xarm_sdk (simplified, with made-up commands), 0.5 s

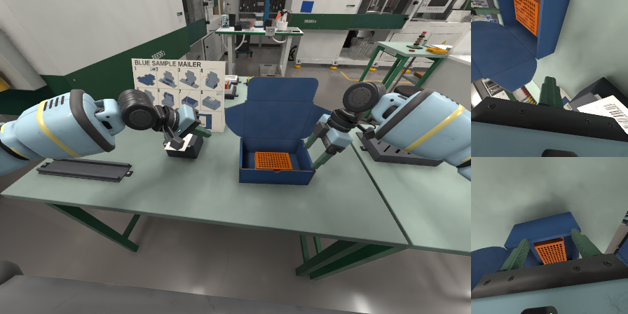R 581 -213 91, -1 26 -96, -100 -4 0, 84. L 600 138 142, 49 -57 -66, -3 74 -67, 0. Base. Head 5 46. Camera 192 8 461, 69 6 -72, 9 -100 0
right.set_servo_cartesian([581.3, -213.1, 91.5, -180.0, 15.3, -87.9])
right.set_gripper_position(646)
left.set_servo_cartesian([600.4, 138.1, 141.8, -134.5, 20.4, -158.3])
left.set_gripper_position(0)
base.move(0.0, 0.0, 0.0)
head.move(4.9, 46.0)

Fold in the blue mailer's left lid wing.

right.set_servo_cartesian([580.5, -214.0, 78.6, -180.1, 14.7, -88.0])
right.set_gripper_position(648)
left.set_servo_cartesian([683.7, 99.5, 137.9, -134.2, 20.2, -157.7])
base.move(0.2, 0.0, 0.0)
